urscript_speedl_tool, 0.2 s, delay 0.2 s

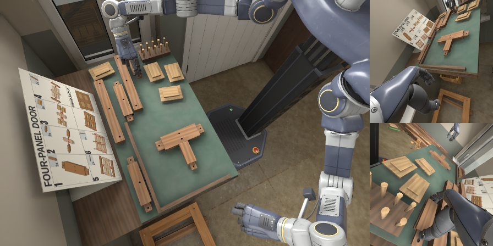R -181 778 628, 0 100 -1, 43 -1 -90, 87, tips 16 -3 125, 24 100 126, 6 97 125, -10 40 63, -21 39 57. L 254 682 -22, 0 100 0, 94 0 -34, 46, tips 15 -16 124, 24 -77 125, 6 -77 125, -10 -40 66, -22 -39 60. Base. Camera 825, 7 92 39, 100 -8 0

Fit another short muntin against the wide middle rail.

speedl(in_tool([0.031, 0.176, -0.077, 0.00, 0.00, 0.00]), a=5) # right
rq_move(64) # right
set_thumb([0.000, 0.000, 0.000]) # right
set_index([0.000, 0.000, 0.000]) # right
set_middle([0.000, 0.000, 0.000]) # right
set_ring([0.000, 0.000, -0.013]) # right
set_little([-0.002, -0.001, -0.008]) # right
speedl(in_tool([0.000, 0.000, 0.000, 0.00, 0.00, 0.00]), a=5) # left
rq_move(132) # left
set_thumb([0.000, 0.000, 0.000]) # left
set_index([0.000, 0.000, 0.000]) # left
set_middle([0.000, 0.000, 0.000]) # left
set_ring([0.000, 0.000, 0.000]) # left
set_little([0.000, 0.000, 0.000]) # left
set_base([0.000, 0.000, 0.00])
